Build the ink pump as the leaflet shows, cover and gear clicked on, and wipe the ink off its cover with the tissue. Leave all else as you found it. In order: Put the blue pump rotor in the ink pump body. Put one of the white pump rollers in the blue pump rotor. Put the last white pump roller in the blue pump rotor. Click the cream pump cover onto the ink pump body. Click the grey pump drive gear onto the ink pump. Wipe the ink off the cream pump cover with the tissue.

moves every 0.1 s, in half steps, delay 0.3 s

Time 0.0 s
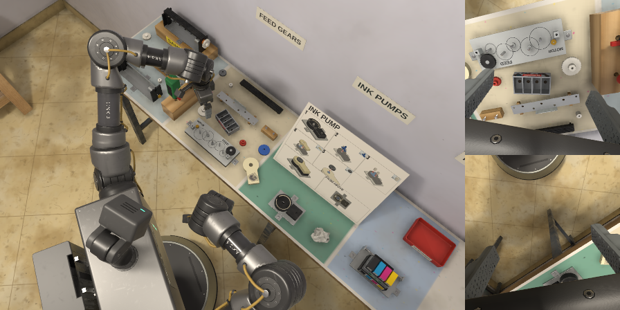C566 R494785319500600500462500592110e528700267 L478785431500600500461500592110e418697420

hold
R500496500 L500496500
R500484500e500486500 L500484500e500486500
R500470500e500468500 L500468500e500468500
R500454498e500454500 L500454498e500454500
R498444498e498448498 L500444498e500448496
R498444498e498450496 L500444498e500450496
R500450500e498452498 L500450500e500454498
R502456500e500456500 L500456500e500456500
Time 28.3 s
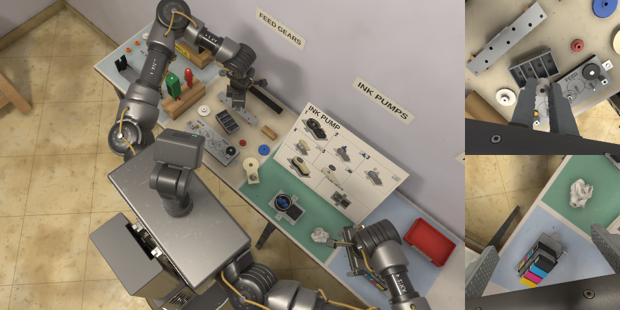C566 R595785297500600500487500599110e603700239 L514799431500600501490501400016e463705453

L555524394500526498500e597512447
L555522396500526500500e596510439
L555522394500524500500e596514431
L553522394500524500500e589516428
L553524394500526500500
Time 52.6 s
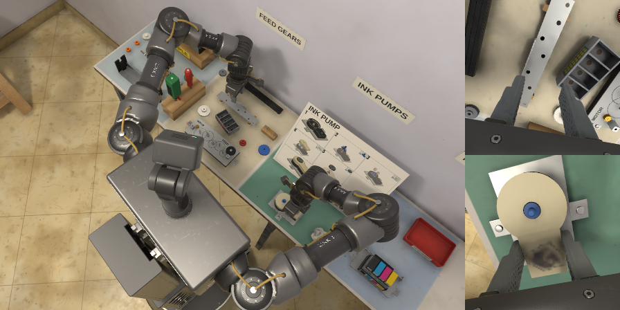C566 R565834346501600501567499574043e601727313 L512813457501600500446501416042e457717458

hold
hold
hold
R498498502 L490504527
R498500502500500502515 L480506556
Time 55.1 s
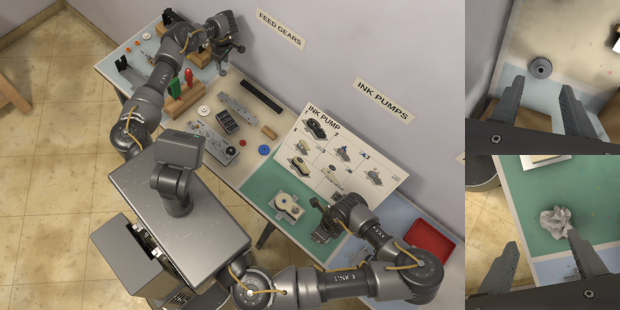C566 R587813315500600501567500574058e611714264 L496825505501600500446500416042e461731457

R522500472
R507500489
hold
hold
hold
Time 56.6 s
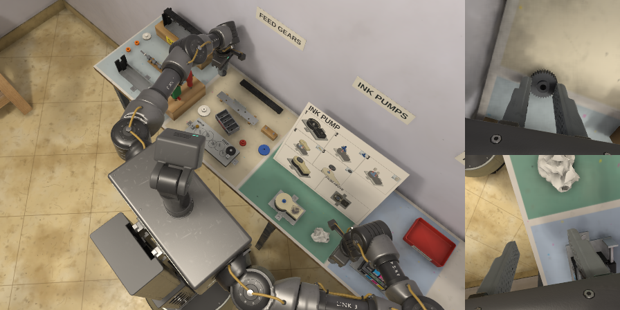C566 R597813301500600500567500574058e610717249 L497838505500600500446500416027e468743454

hold
hold
hold
hold
hold
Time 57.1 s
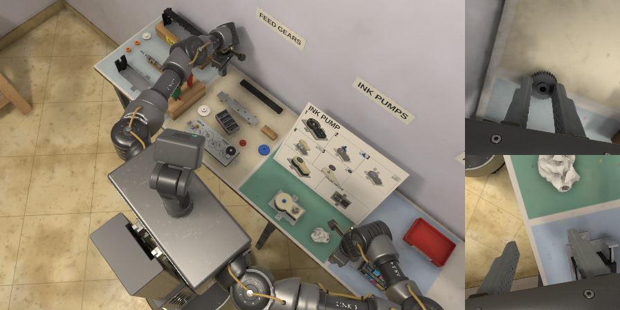C566 R597813301500600500567500574058e610717249 L497838505500600500446500416014e468743454

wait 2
L500470500
L500438498
L503408488
L508404469
L520418442
L532442416
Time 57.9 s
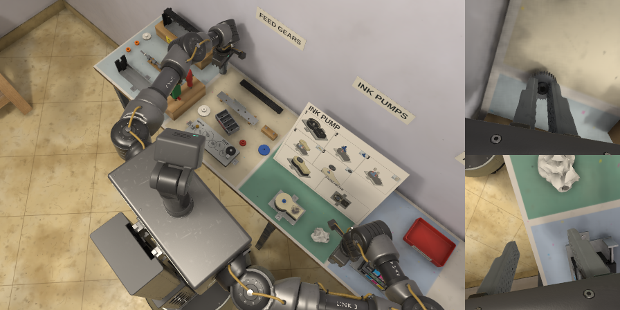C566 R597813302500600500567500574058e610717249 L497831505500600500446500416013e464734456

L539470399e464472508
L543486393
L541498393
L543500393
L543500391
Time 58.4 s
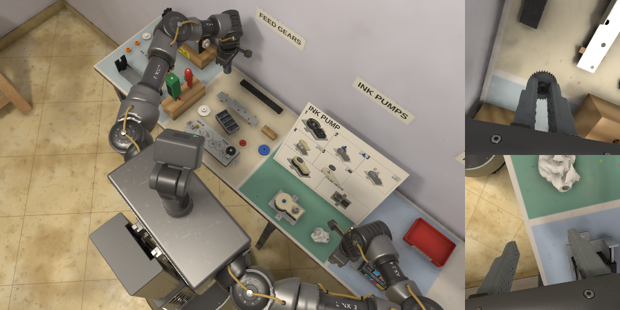C566 R597813301500600500567500574058e610717249 L504816488500600501446501416013e455722459

L543500391
L541500391
L541500391
L541500391
L543502391e559498478
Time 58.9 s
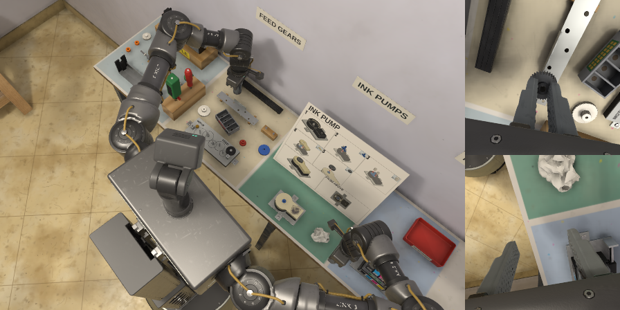C566 R597813301500600500567500574058e610717249 L514815462500600501446500416013e460722457

L541502393
L543500393
L543498391
L543498391e573486459
L541500391e575482453
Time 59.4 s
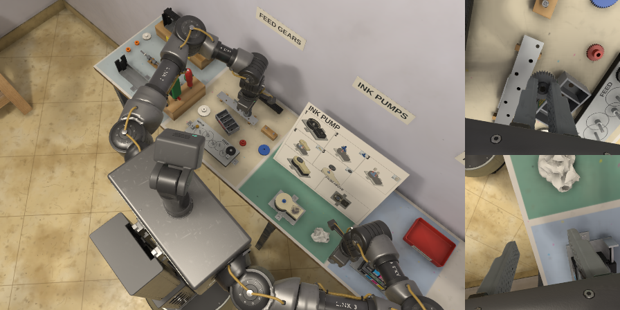C566 R597813301500600500567500574058e610717249 L525816435500600501446500416013e474722452

L541500393e577488447
L541500393
L543498391
L541500391
L541500393
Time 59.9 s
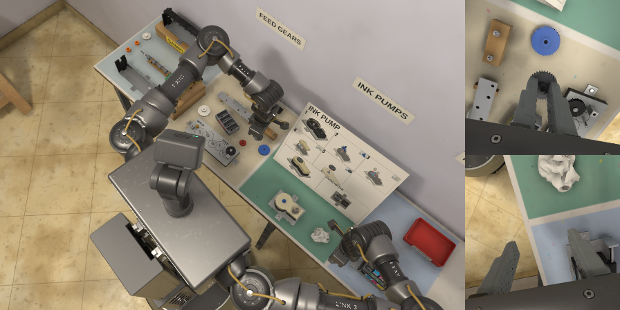C566 R597813301500600500567500574058e610717249 L535816409500600500446500416013e493721440

L541500391498502498500e569492417
L541500393e564480411
L543498391500500498500
L541500393
L541504395
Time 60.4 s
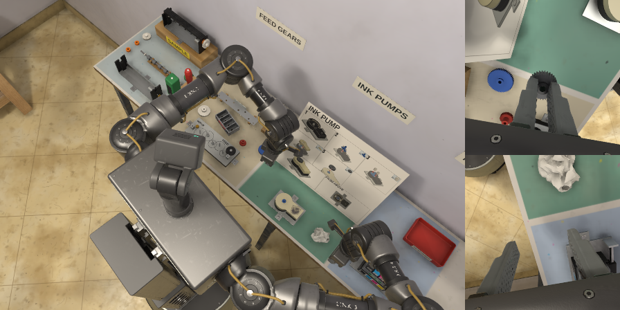C566 R597813302500600500567500574058e610717249 L545816382500600500446500416013e510720421

L537512403
L529522424
L519528451
L508522477
hold
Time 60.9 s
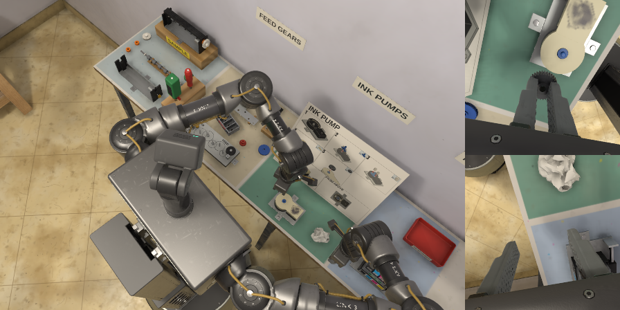C566 R597813301500600500567500574058e610717249 L555817357500600500446500416013e522723399

L500500500
hold
hold
L500504500
L498508500
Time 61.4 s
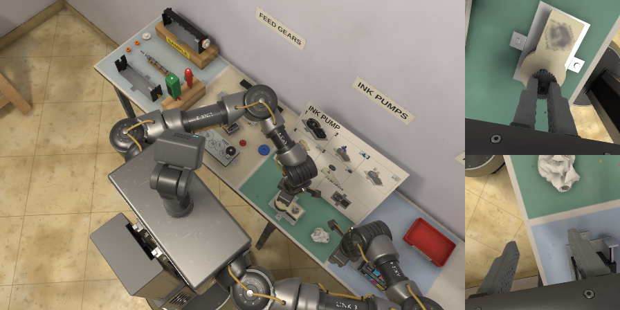C566 R597813302500600500567500574058e610717249 L557821353500600500446500416013e523725396

L498514500
L498518500
L500520500
L500520500
L500520500
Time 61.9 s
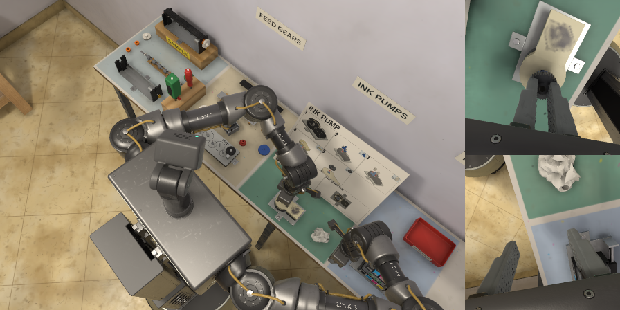C566 R597813301500600500567500574058e610717249 L557822353500600500446500416013e523727396

L500518500
L500512500
hold
hold
L498510502
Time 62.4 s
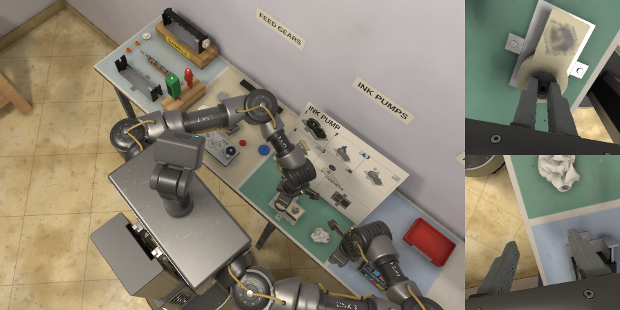C566 R597813301500600500567500574058e610717249 L557827353500600500446500416013e524730395

L498516502
L498524502
L500530502
L500530502
hold
hold
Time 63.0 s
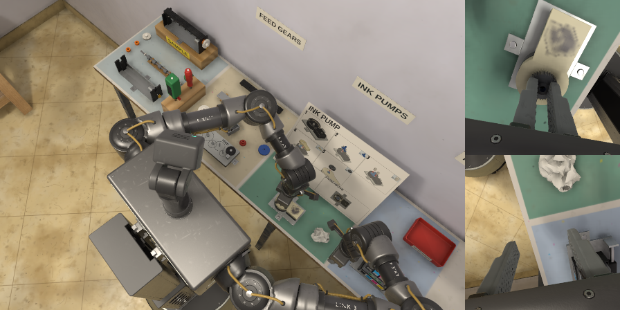C566 R597813301500600500567500574058e610717249 L557828353501600500446501416013e524731395

L500520502
L498510502
L498500502
L498494502
L498492500
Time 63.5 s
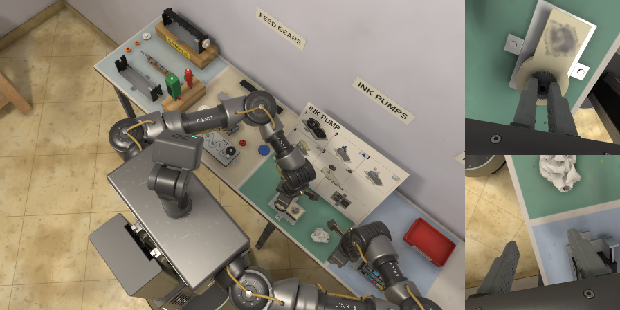C566 R597813301500600500567500574058e610717249 L557828353501600500446501416013e524731395

L500492500
hold
hold
L500500500
L500504500500500500514
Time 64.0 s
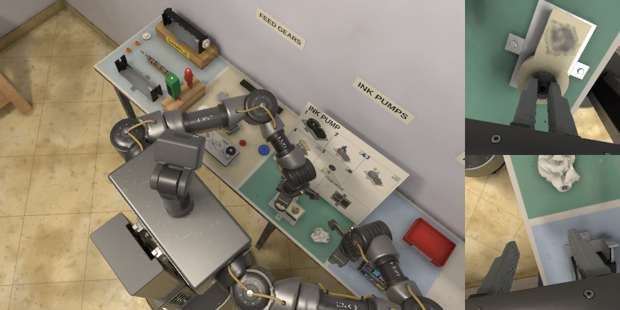C566 R597813301500600500567500574058e610717248 L557827353500600500446500416013e524730395

hold
hold
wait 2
L498500500
hold
hold
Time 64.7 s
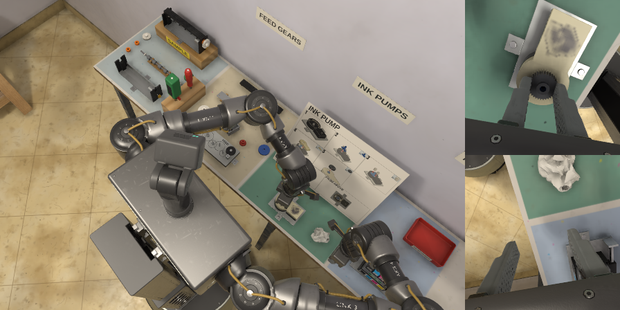C566 R597813301500600500567500574058e610717249 L557828353500600500446500416027e524731395

R498500504500500500527 L500496500
R492506527 L498468502
R486512553 L493440509
R477518578 L472428532
R474522588 L450438560
R475524580 L431458583
R482520559e501510570 L424478591
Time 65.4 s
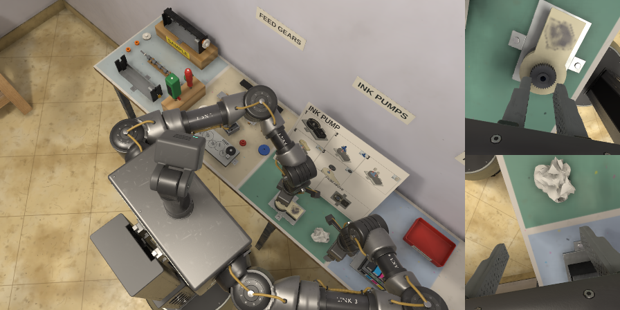C566 R595815310500600500567500574085e611718259 L555819354500600500446500416027e522724399

R492512529e499502538 L422494592
R499504508 L422498590
R500500500502498500500 L424500587e432490589
L426500585e429488581
L439500572
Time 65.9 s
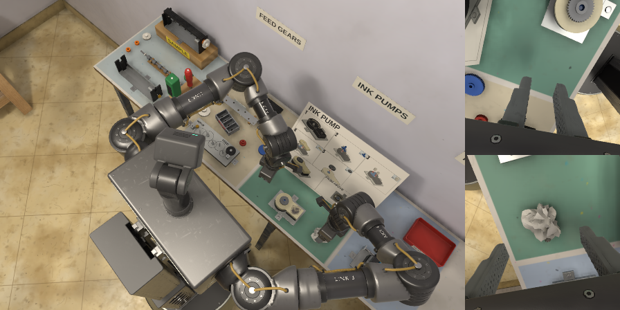C566 R591819322500600500567500574085e612719274 L538813376501600500446500416027e509719423

L454502553
L476500528
L491500509
hold
hold
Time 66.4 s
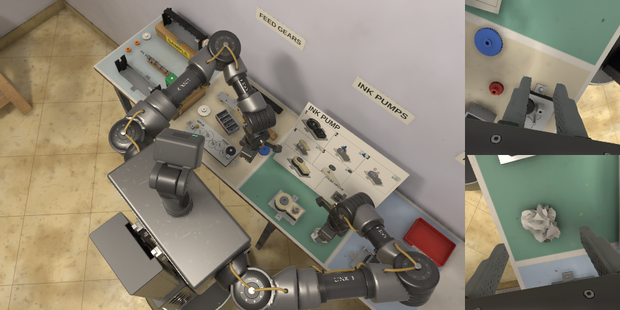C566 R591819322500600501566499575085e612719273 L524813391501600500446500416027e495717437

hold
R498524496
R500550494500500500489
R499564492
R502558496
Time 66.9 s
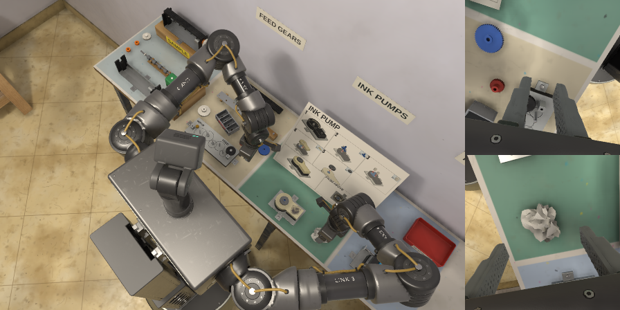C566 R591820322500600501566499575085e612720273 L524813391500600500446500416027e495717437

R500554498 L500500500
R500548500
R498538500
R500526500
R500514500
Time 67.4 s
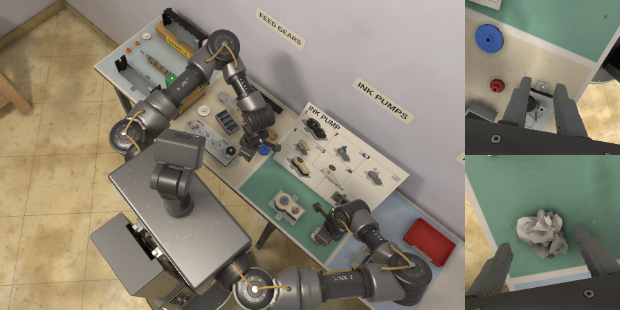C566 R591835321500600500566500575074e612731275 L524813391500600500446500416027e495717437

hold
hold
R498500500500500500460
R500500500500500500460
R500500500500500500460
R500500500500500500460
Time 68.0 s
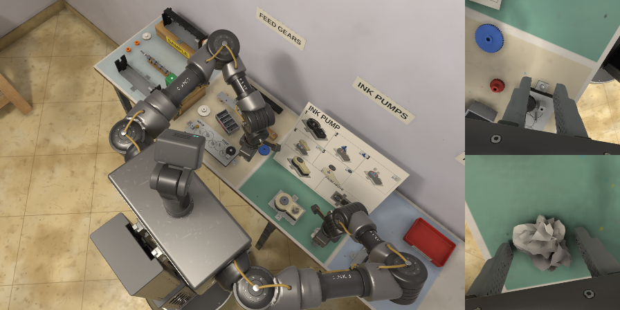C566 R591838321500600501566500575074e612733275 L524813391500600500446500416027e495717437

R500498500500500500460
R498498500500500500490
R498500500500500500490
R500500500500500500492
R500500500500500500490
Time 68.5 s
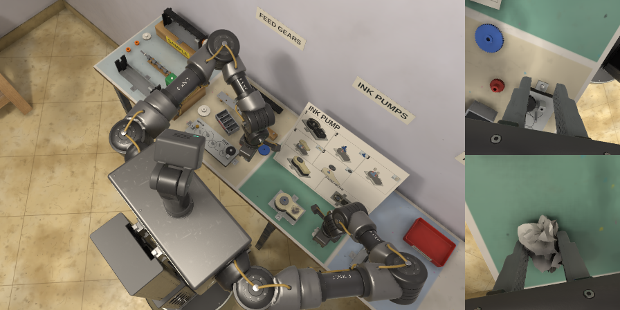C566 R592838321500600501566499575022e612733275 L524813391500600500446500416027e495717437

R500500500500500500490
R500500498500500500493
R500502498500500500490
R500500500500500500490
R500500500498500500494
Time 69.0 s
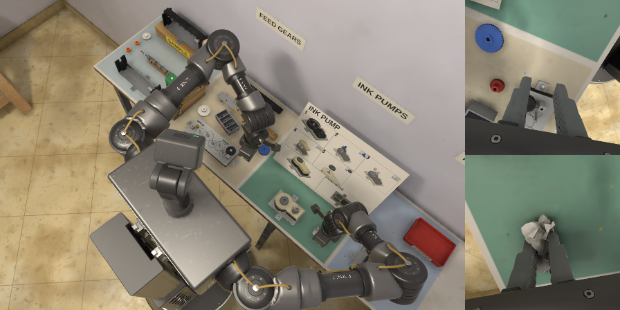C566 R591838321500600501566499575020e612733275 L524813391500600500446500416027e495717437

R500500500498500500493
R500502500500500500493
R498502500500500500495
R498502498500500500495
R500500498500500500495
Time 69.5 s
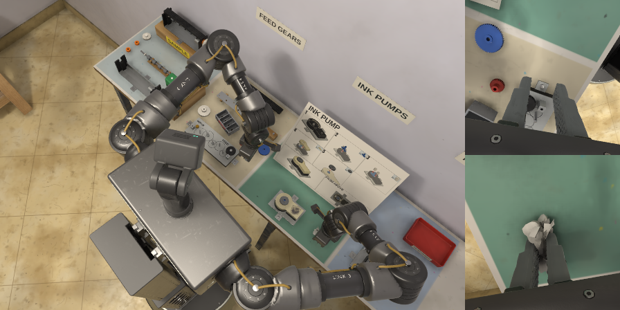C566 R592838321500600500566500575010e612733275 L524813391500600500446500416027e495717437

hold
R500500500500500500495
R500502500500500500495
hold
hold
hold
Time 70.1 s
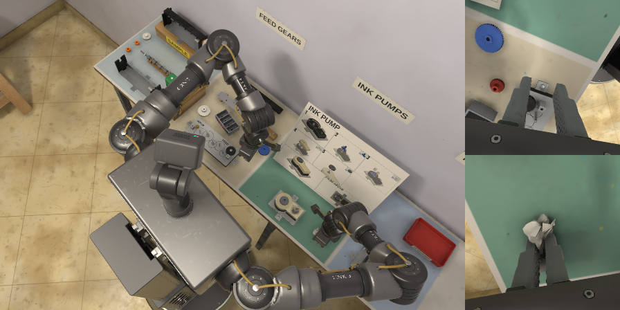C566 R591838321500600501566499575008e612733275 L524813391500600500446500416027e495717437

hold
R500496500
R500472500
R498440500e500454496
R490412507e498434500
R477402514e495428512
R452418533
R431444551
R414476564
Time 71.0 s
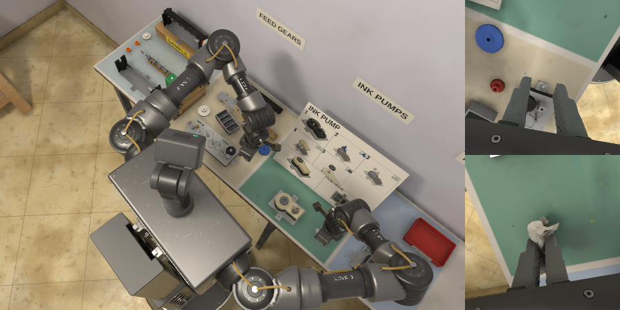C566 R590826322500600501566499575008e612722275 L524813391500600500446500416027e495717437

R410498566
R418526560
R431542549e472536592
R458550529e480536561
R483544511e490534529
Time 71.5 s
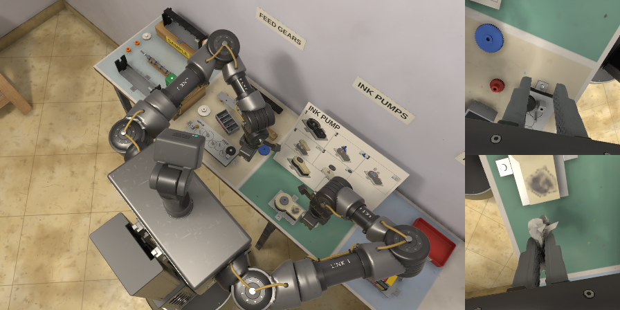C566 R572817335500600500566500575008e607720297 L524813391500600500446500416027e495717437

R496536502
R500532500
R500516500
hold
R500506498
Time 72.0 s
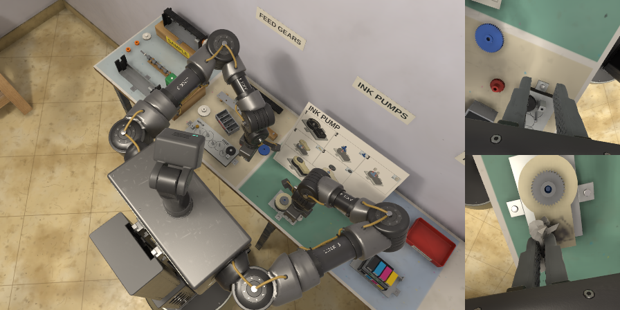C566 R565827340500600501566500575008e605727306 L524813391500600500446500416027e495717437

hold
hold
hold
R513506513
R526506526
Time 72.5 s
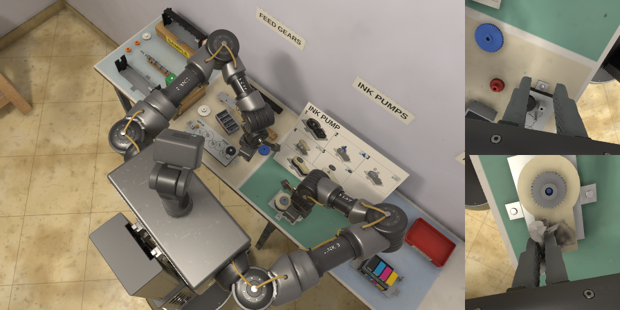C566 R565828340500600501566499575008e605728306 L524813391500600500446500416027e495717437

R533506536
R532504532
R513506511
R491506489
R476506472
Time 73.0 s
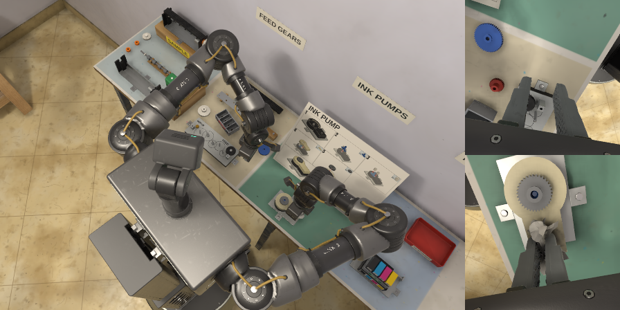C566 R568828344499600500566501575008e604728306 L524813391500600500446500416027e495717437

R476504472
R493504488
R513506511
R526506526
R526506528
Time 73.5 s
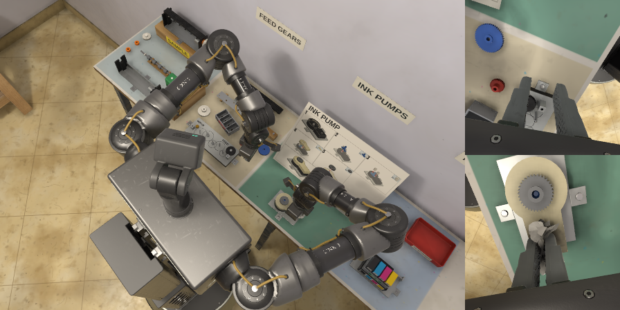C566 R566828342501600501566498575008e605728306 L524813391500600500446500416027e495717437

R513506511
R493506492
R480506477
R476502472e500500500
R478490473e500488500 Le500502500
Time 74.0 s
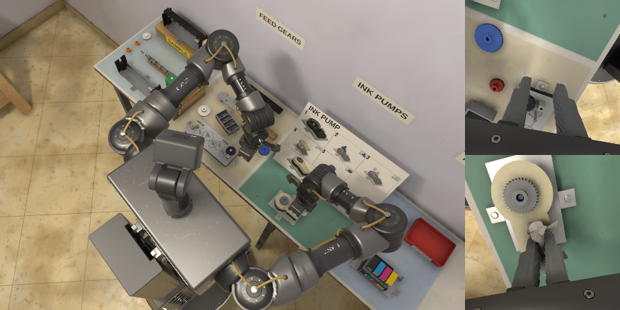C566 R569828345500600500566500575008e605728306 L524813391500600500446500416027e495717437

R478476473
R474458472
R470446470
R468450472
R472466476
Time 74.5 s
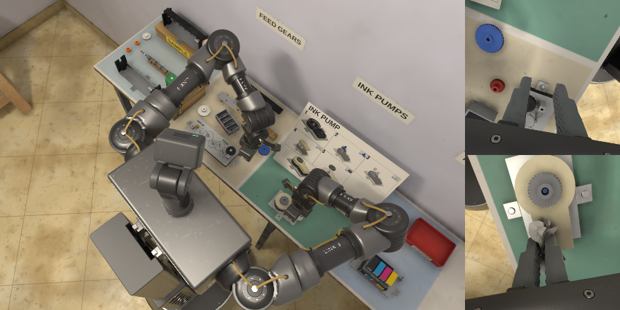C566 R564825339500600501566499575008e605725305 L524813391500600500446500416027e495717437

R483482487
hold
hold
hold
hold
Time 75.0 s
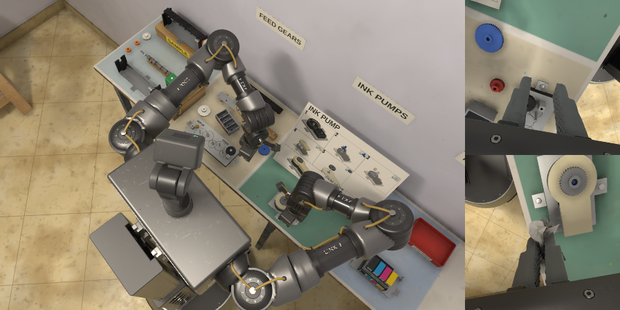C566 R558816334500600501566499575008e604719306 L524813391500600500446500416027e495717437

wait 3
R500500498
hold
R519500491
R549498481
R582498468
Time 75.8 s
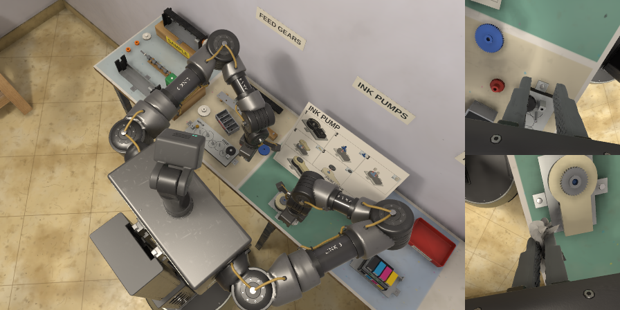C566 R558816334500600501566499575008e604719306 L524813391500600500446500416027e495717437

R601498459e530494388
R609506454e524500386
R607516457e517508397
R588544464e511530427
R564572476e507550459
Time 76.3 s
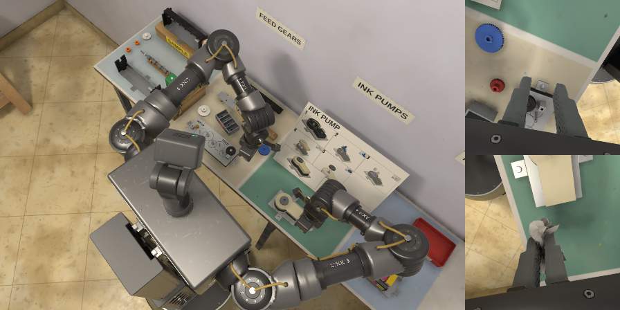C566 R577816326500600501566500575008e610718284 L524813391500600500446500416027e495717437

R537584487e505556486
R516576495
R502558500
R498542500
R498524500
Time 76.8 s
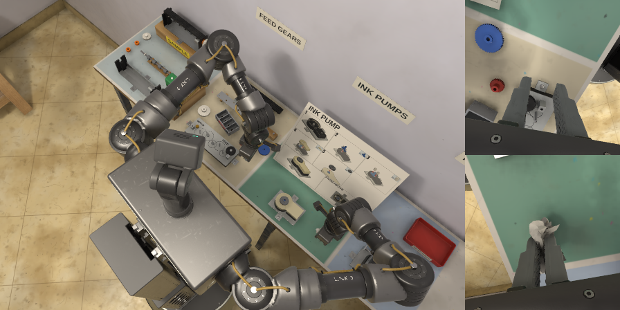C566 R592832321500600500566500575008e612729274 L524813391500600500446500416027e495717437

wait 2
R500502500
hold
R500502500500502500540
R498502500500502500540
R498502500500500500540
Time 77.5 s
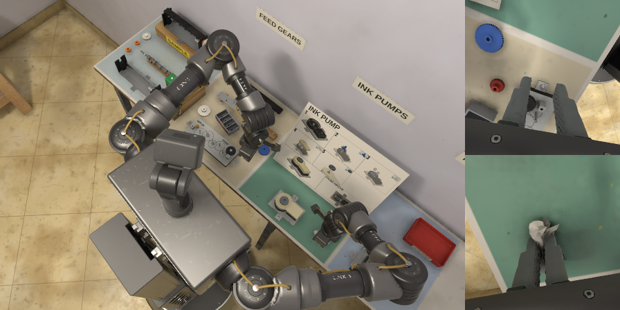C566 R592838321500600501566499575008e612733275 L524813391500600500446500416027e495717437

R500500500500500500540
R500500500500500500540
R500500500500500500527
hold
hold
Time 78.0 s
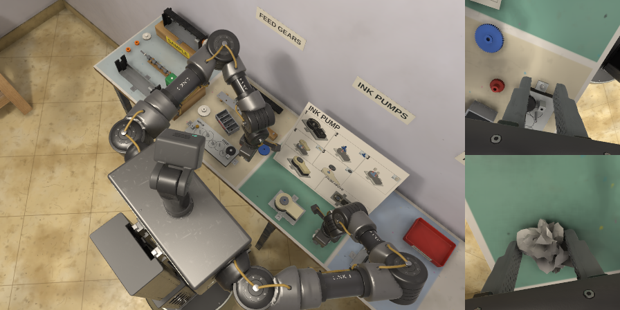C566 R592838321500600501567499575066e612733275 L524813391500600500446500416027e495717437

R500492500
R500470500
R500448500
R498432500
R498426500
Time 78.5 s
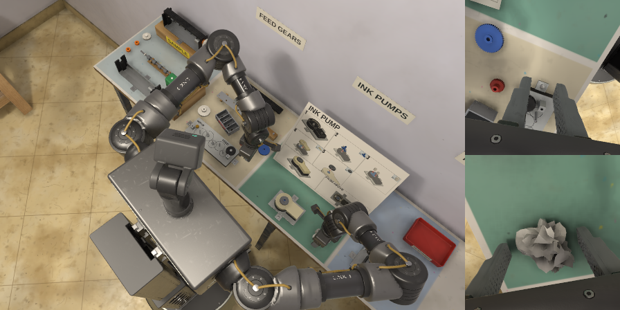C566 R592836321500600501566499575079e612732275 L524813391500600500446500416027e495717437

R498416500e495438492
R500414500
R500428498
R500450498
R500474500
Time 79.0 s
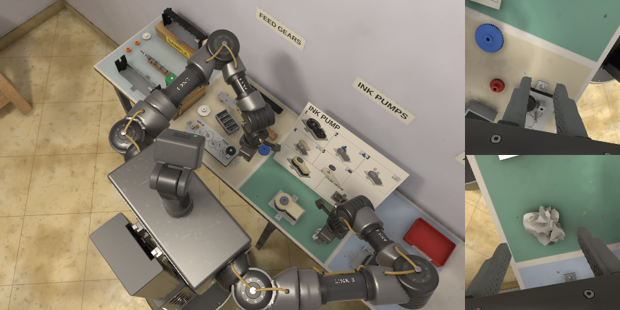C566 R591817321501600501566499575079e612719271 L524813391500600500446500416027e495717437

hold
hold
hold
hold
hold
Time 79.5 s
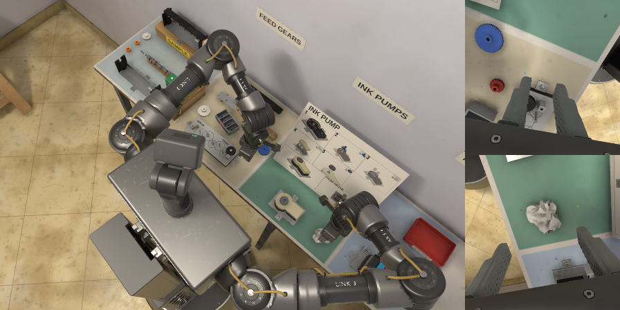C566 R592810321500600501567499575079e611714270 L524813391500600500446500416027e495717437

hold
hold
hold
hold
hold
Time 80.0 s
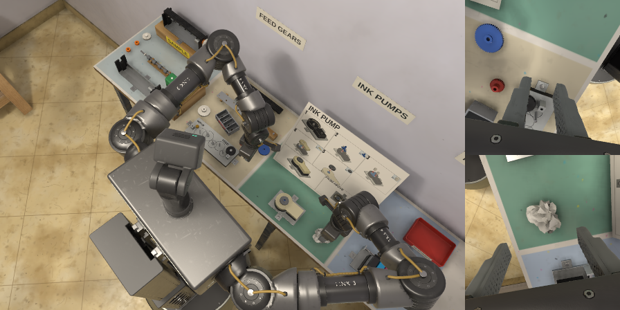C566 R592810321500600501567499575079e611714270 L524813391500600500446500416027e495717437

hold
hold
hold
hold
hold
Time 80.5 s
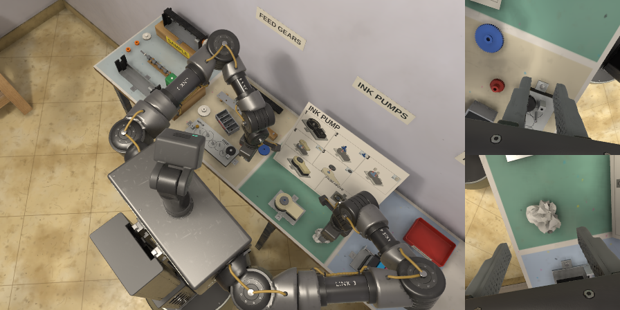C566 R592810321500600501567499575079e611714270 L524813391500600500446500416027e495717437

done
